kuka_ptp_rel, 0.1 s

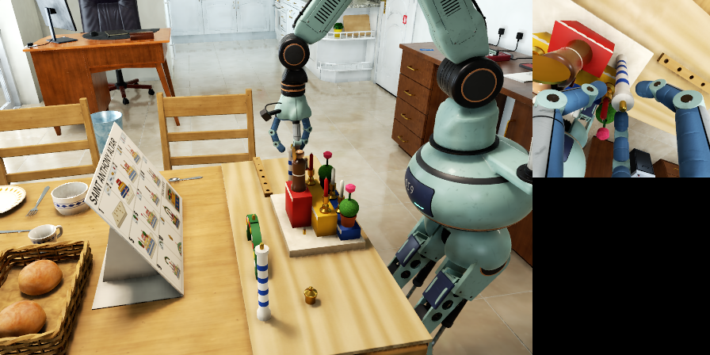R joints 11 17 119 2 37 79, 395 -77 202, 0 -1 -100, -1 -100 1, 38, tips 0 -27 147, 23 14 146, -23 13 146. Torso joints 284. Base. Camera 636 922 663, -15 -87 -47, -98 18 -2

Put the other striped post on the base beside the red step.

PTP_REL {A1 -0.16, A2 -1.57, A3 -0.62, A4 -0.11, A5 2.18, A6 0.28}
GRIP(38.0)
